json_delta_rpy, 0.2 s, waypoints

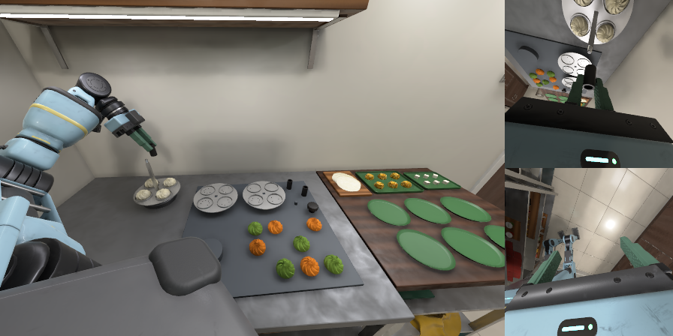R 314 -386 1153, 0 0 -100, 0 -100 0, 110. L 268 710 1072, 40 -31 -86, 61 79 0, 21. Base. Head 49 32. Camera 180 68 1313, 56 64 -52, 75 -66 0

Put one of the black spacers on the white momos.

{"left": {"position": {"x": -8.7, "y": 2.9, "z": -1.5}, "rotation": {"roll": 0.2, "pitch": 0.2, "yaw": 0.0}, "grip": 0.00}, "base": {"forward": -0.1, "left": 0.1, "turn_left": 0.0}}
